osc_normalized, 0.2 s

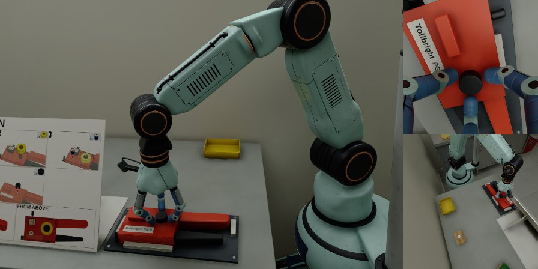R 409 182 57, 1 0 -100, -70 -71 0, 35, tips 0 -25 146, 22 13 147, -22 12 146. Camera 237 656 508, 13 -89 -44, -99 -13 -3

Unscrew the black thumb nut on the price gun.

[0.000, 0.000, 0.000, 0.004, -0.005, -0.066, 0.51, 0.000, 0.000, 0.000, 0.000, 0.000, 0.000, 0.000, 0.000, 0.000]
